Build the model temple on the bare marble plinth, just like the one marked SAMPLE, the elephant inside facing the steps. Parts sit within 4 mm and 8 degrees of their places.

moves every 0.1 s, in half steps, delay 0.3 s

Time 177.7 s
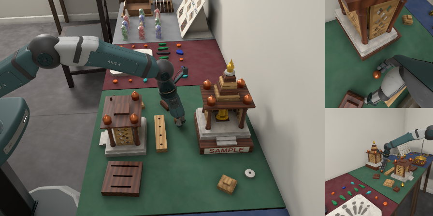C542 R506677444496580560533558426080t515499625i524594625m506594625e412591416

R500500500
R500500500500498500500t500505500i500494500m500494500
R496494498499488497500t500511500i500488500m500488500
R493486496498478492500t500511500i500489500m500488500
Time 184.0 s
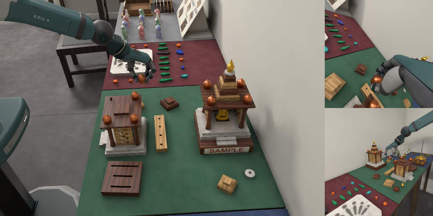C542 R471639449501600500595499532020t515529624i524563626m507566625e368552411

R436516455499506502500
R459518467
R480514483498502504500
hold
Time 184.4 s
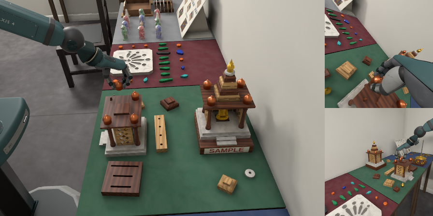C542 R451640440501600500596499529020t515529624i524563626m507566625e350547405

R499500497
hold
hold
hold
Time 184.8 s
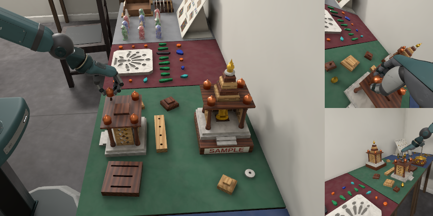C542 R445643436500600500596500527020t515529624i524563626m507566625e345546404

R499506502500496496500
R497512505498494490500
R497516505499494493500
R499518502
R500522500
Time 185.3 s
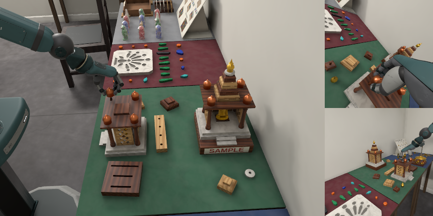C542 R446644436501600499596500528020t515529624i524563626m507566625e345546404

R500520500
R500512500
hold
R500500500
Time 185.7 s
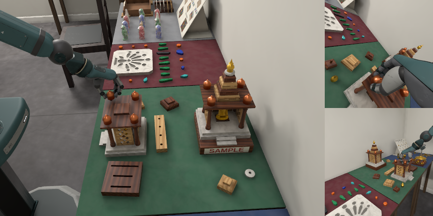C542 R445648436504600499595497531020t515529624i524563626m507566625e347546404

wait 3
Rt501503499i500498499m500498499
Rt501500500i500500501m500499500
Rt500498500i500502500m500502500
Rt500496500i500505500m500505500
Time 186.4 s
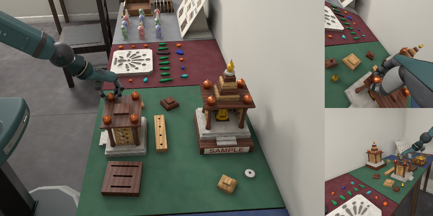C542 R445649437504600499595497531020t515529624i524563626m507566625e348547405

Rt500493500i500509499m500508500
Rm500504500
Rt500497500i500504500
hold
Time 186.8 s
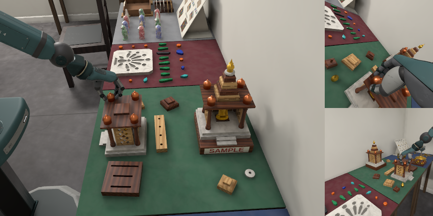C542 R445649437504600499595497531027t515526625i524567626m507569625e348547405

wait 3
R500478500
R500458500
R498448499
R499456497500500500500
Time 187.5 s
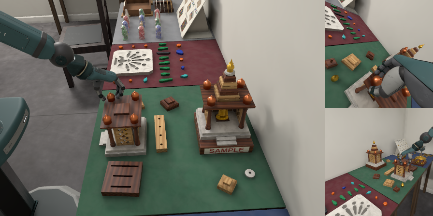C542 R445649437504600499595497531036t515521625i524572626m507572625e348547405

R501472498
hold
hold
hold
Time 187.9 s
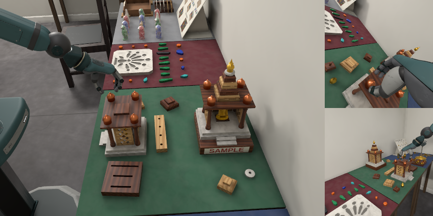C542 R445640436504600499595496531036t515521625i524572626m507572625e343546403

R500500500
hold
Rt499497501i499505501m499496498
Rt499487502i497516502m499483487
Rt500475500i494526500m499474469
Rt501475498i495525497m500477460
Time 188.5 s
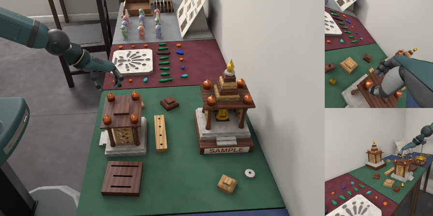C542 R445639436504600499595497531036t515521625i524572626m507572625e342546403

Rt500479497i494517496m501489469
Rm501499482
Rt500494499m500500491
Rm500500495
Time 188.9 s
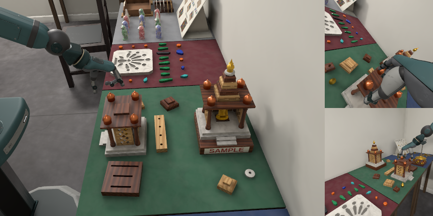C542 R445639436504600499595497531061t515496625i518600626m505544588e342546403

R503500504t500508501i500495501
R513500518500498500500t500506501
R525500538502494501500t500507501i500495501m500500499
R539500564504492502500t500504502i500494502
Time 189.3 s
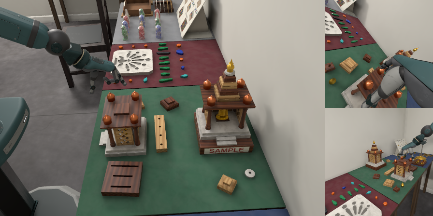C542 R445639436504600499595497531072t515488623i515605624m506544575e342546403

R546500583505492503500t500510503i500488503m500500497
R544510589508494502500t500499501i500496501m500499500
R539524584508496502500t500506501i500490501m500500498
R531548573508498502500t501516501i501482500m500500497
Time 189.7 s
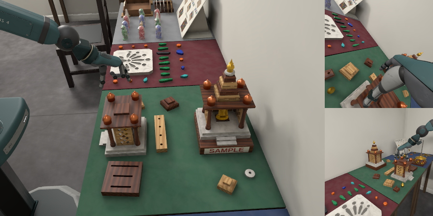C542 R451639446503600500594497534059t515496625i515598626m506544574e348547405

R524572562507500504500t501524502i501476500m500500497
R513592548507502504500t501517500i501485499m500500497
R509602534507504504500t499493497i499512498m500500504
R505604521507506504500t499477497i499527498m500499503
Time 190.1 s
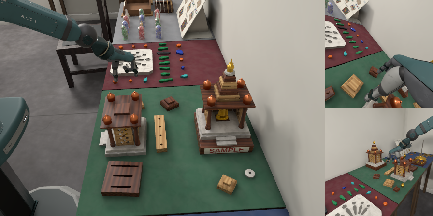C542 R459646462500600505593498536038t516509627i516580628m506544571e362550412

R502598513505506503500m500500504
R501578507504504500500
R501556503503502499500
R500530500
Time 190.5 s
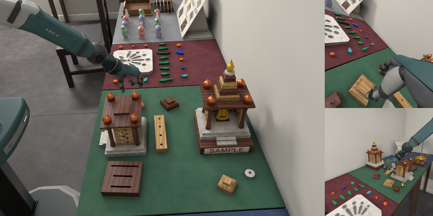C542 R461667469497600509594500533048t515504626i515591626m506543573e375557420

hold
R498500499
hold
hold
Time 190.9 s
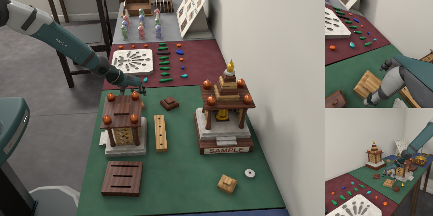C542 R461677470497599510595499532059t515496625i515597625m506543574e382561424

R501504498499502502500
R502512496
R501528498
R500542500500500500500
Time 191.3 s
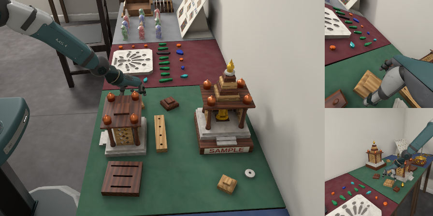C542 R461677470497599511595499532059t515496625i515597625m506543574e382561424

R500540500
R500528500
R500514500
hold
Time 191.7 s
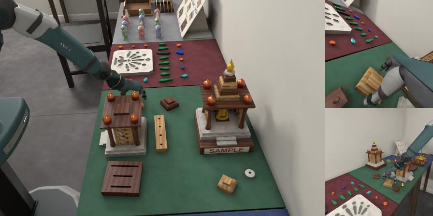C542 R461683469496599510595500531059t515496625i515597625m506543574e385564425

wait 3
Rt500504500i500494500
hold
Ri500495500
Rt500503500i500495500
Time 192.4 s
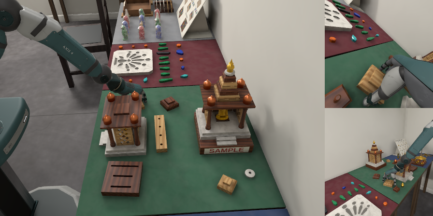C542 R461686469496599510595500531059t515496625i515597625m506543574e387566426

Rt500503500i500494500
Rt500503500
Rt500499500i500499500
Rt500503500i500496500m500500499
Rt500505500i500495500m500500497
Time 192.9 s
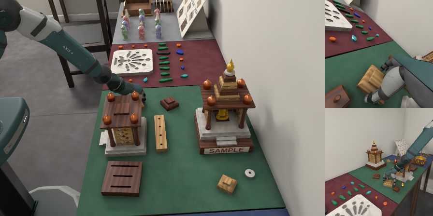C542 R461686469496599510595500531049t515501625i515588625m506543574e387566426

Ri500494500
Rt500506500i500494500m500500497
Rm500500497
Rm500500497
Rm500500497
hold
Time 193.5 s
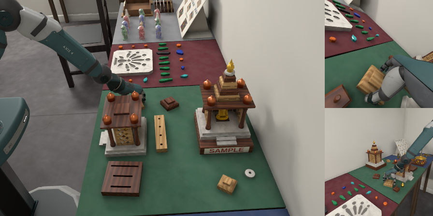C542 R461686469496599510595500531048t515502624i515587625m506543571e387566426

R500500500498496499500
R499500502492490498500
R499500502492488498500
hold
hold
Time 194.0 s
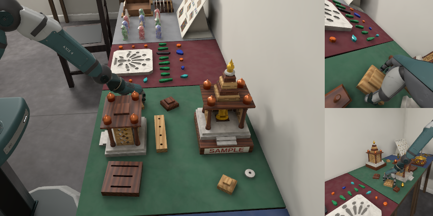C542 R461686469497599510595500532048t515502624i515587625m506543567e387566426

hold
hold
R500478500t500510500i501490500m500501499
R501454498t500514501i501486500m500501498
R500428496i501485500m500500497
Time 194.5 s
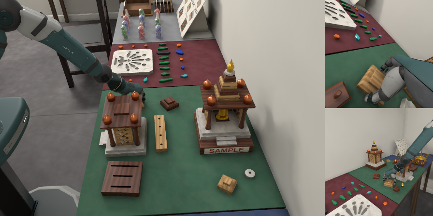C542 R461686469497600506593500537048t515502624i515587625m506543567e387566427

R501412494t500515500i501485499m500500497
R502400492500502500500i501485499m500501498
R502394488
R502394479500504500500
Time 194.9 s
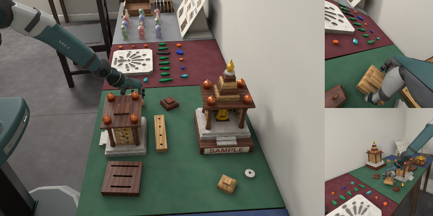C542 R461678469497600506593500537048t515502625i515586625m506544565e383562424

R502396471500506500500
R504402462499508502500
R506410451499508502500
R502424436499512502500
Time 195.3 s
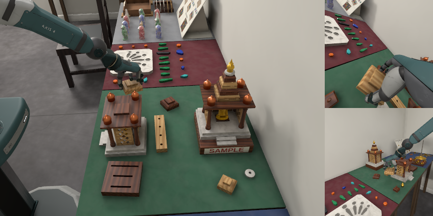C542 R462656466498600506594500535048t515502624i515586625m506545563e372554418

R501438421500514500500
R499462411500518500500
R496484405499518502500
R491504398499520502500
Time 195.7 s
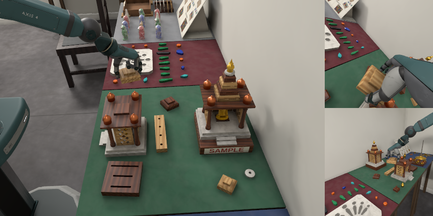C542 R462637456498600506596500529048t514502624i515586625m506545563e362550411

R487516396500522500500
R484534406500520500500
R486548420497516501500
R490552447497510501500
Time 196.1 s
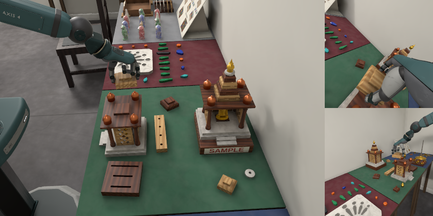C542 R461633438498600506599501516048t514502624i515586625m506545563e355548406

R494546472
R498526487
hold
hold
